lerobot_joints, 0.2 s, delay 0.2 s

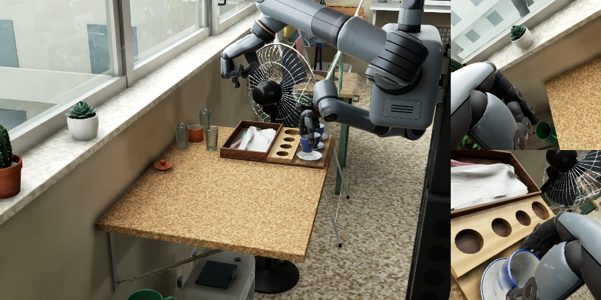R joints -17 9 -45 130 -44 -115 87, 335 -169 90, 0 1 -100, 44 -90 -1, 47, tips 17 15 124, 26 78 125, 6 78 124, -13 42 57. L joints 107 116 -84 122 -90 76 -134, 459 314 410, 1 0 -100, -96 -27 0, 0, tips 23 -44 81, 23 -47 124, 6 -44 75, -13 -40 67. Torso joints 790. Base. Camera 91 1618 794, 27 -88 -39, -96 -29 0
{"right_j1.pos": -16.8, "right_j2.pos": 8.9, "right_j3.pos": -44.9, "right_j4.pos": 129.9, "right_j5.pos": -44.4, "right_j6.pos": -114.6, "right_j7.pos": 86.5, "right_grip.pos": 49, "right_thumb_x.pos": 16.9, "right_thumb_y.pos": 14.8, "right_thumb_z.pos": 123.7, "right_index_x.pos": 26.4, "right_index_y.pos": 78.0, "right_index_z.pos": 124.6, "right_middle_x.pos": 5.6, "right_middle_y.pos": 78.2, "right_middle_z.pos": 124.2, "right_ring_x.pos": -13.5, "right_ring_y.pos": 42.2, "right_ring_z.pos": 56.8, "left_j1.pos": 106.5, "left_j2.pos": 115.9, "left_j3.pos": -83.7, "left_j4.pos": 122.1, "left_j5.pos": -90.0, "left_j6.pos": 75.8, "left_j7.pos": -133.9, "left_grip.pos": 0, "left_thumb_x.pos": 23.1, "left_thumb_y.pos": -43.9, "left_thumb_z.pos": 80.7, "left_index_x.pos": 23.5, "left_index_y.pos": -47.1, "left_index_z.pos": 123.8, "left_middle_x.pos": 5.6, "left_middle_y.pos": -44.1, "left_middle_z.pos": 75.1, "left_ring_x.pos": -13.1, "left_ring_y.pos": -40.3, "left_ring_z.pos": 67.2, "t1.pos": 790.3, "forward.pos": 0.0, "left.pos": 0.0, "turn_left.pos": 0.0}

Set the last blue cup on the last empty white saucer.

{"right_j1.pos": -18.0, "right_j2.pos": 8.9, "right_j3.pos": -44.6, "right_j4.pos": 129.6, "right_j5.pos": -45.2, "right_j6.pos": -115.1, "right_j7.pos": 88.2, "right_grip.pos": 33, "right_thumb_x.pos": 18.0, "right_thumb_y.pos": 28.8, "right_thumb_z.pos": 122.4, "right_index_x.pos": 25.4, "right_index_y.pos": 70.6, "right_index_z.pos": 123.8, "right_middle_x.pos": 5.6, "right_middle_y.pos": 72.1, "right_middle_z.pos": 122.7, "right_ring_x.pos": -13.3, "right_ring_y.pos": 41.5, "right_ring_z.pos": 57.2, "left_j1.pos": 106.5, "left_j2.pos": 115.9, "left_j3.pos": -83.7, "left_j4.pos": 122.2, "left_j5.pos": -90.1, "left_j6.pos": 75.8, "left_j7.pos": -133.9, "left_grip.pos": 0, "left_thumb_x.pos": 23.1, "left_thumb_y.pos": -44.1, "left_thumb_z.pos": 80.8, "left_index_x.pos": 23.5, "left_index_y.pos": -46.7, "left_index_z.pos": 124.0, "left_middle_x.pos": 5.6, "left_middle_y.pos": -44.0, "left_middle_z.pos": 75.8, "left_ring_x.pos": -12.8, "left_ring_y.pos": -39.8, "left_ring_z.pos": 68.0, "t1.pos": 790.6, "forward.pos": 0.0, "left.pos": 0.0, "turn_left.pos": 0.0}
